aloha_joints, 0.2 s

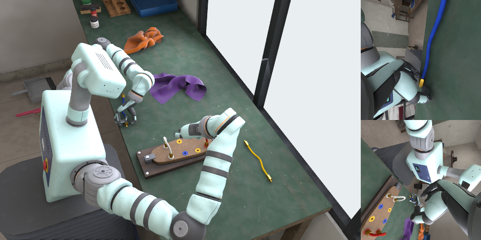R joints 95 82 -37 102 -68 119 34, 435 -191 256, 22 53 -82, -92 38 0, 15, tips 14 20 90, 14 59 92, 5 37 62. L joints 70 78 -55 135 -78 96 16, 298 151 1, -11 -56 -82, 98 -18 0, 15, tips 14 -20 90, 14 -59 92, 6 -37 63. Torso joints 99. Base. Camera 149 -820 1084, 25 62 -74, 93 -38 0
[1.227, 1.356, -0.964, 2.355, -1.365, 1.680, 0.283, 0.19, 0.014, -0.020, 0.090, 0.014, -0.059, 0.092, 0.006, -0.037, 0.063, 1.656, 1.434, -0.639, 1.775, -1.179, 2.078, 0.598, 0.18, 0.014, 0.020, 0.090, 0.014, 0.059, 0.092, 0.005, 0.037, 0.062, 0.099, 0.000, 0.000, 0.000]

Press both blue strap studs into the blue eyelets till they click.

[1.226, 1.354, -0.965, 2.355, -1.367, 1.678, 0.283, 0.11, 0.014, -0.025, 0.090, 0.014, -0.054, 0.092, 0.006, -0.037, 0.062, 1.657, 1.433, -0.640, 1.774, -1.180, 2.078, 0.598, 0.19, 0.013, 0.020, 0.090, 0.014, 0.059, 0.091, 0.005, 0.037, 0.061, 0.099, 0.000, 0.000, 0.000]
